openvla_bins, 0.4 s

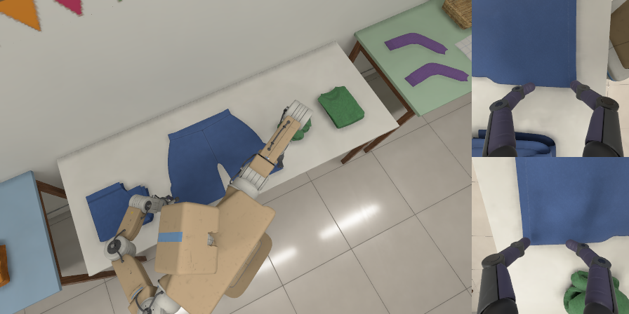R 218 14 1542, 2 33 94, -43 -85 31, 59, tips 0 -42 146, 0 34 146. L -317 263 1467, 26 21 94, 43 85 -31, 58, tips 0 42 146, 0 -33 146. Base. Camera 1512, -2 -33 -94

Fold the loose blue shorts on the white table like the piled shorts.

129 130 134 128 128 128 133 128 129 128 128 128 128 128 131 135 128 128 128 133 128 127 128 128 128 128 128 128 128
